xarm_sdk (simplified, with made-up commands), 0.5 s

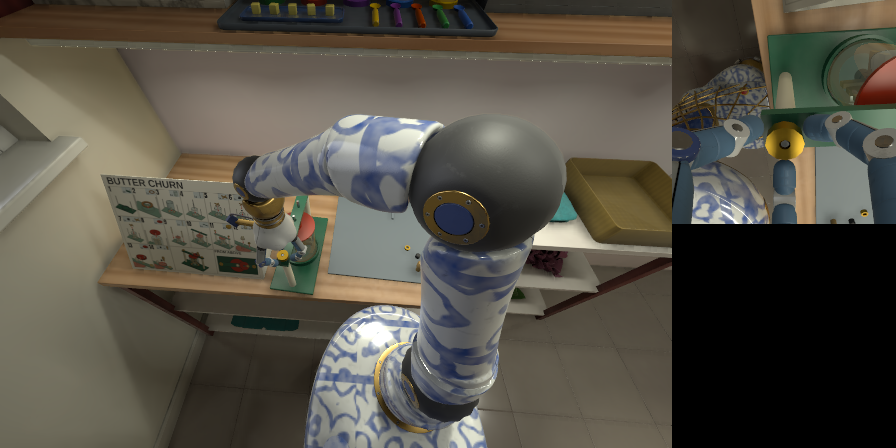R 299 306 195, -1 1 -100, 80 -61 -1, 35, tips 0 -25 146, 22 12 146, -22 13 146. Base. Camera 13 156 737, 58 4 -81, 7 -100 0
arm.set_servo_cartesian([298.8, 306.1, 194.6, -179.5, 0.0, 52.7])
arm.set_gripper_position(207)
arm.move_thumb(0.0, -25.4, 146.2)
arm.move_index(21.8, 12.2, 146.1)
arm.move_middle(-22.0, 13.2, 146.0)
base.move(0.0, 0.0, 0.0)

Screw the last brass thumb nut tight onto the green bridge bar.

arm.set_servo_cartesian([298.9, 306.5, 194.0, -179.6, -0.2, 115.2])
arm.set_gripper_position(212)
arm.move_thumb(0.0, -25.2, 146.6)
arm.move_index(22.5, 12.1, 146.5)
arm.move_middle(-22.4, 13.3, 146.0)
